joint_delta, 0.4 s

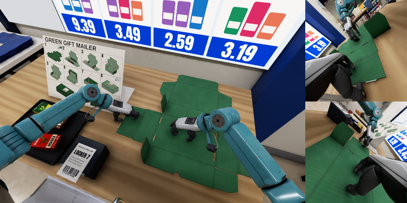R joints 40 12 -47 83 52 -68 -37, 462 6 17, 0 0 -100, 21 98 0, 43, tips 15 17 124, 21 75 125, 4 75 125. L joints 25 43 -27 85 84 -59 -63, 467 262 1, 5 -10 -99, -41 91 -12, 28, tips 16 -17 107, 17 -75 108, 6 -44 74. Torso joints 294. Base. Head 19 50. Camera 144 26 595, 61 21 -77, 33 -94 0

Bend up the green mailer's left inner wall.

R495502501490506511485497t498503500i500501500m500500500 L504509500536492492539497t502497499i500500499m500499500 B500500500 E501500
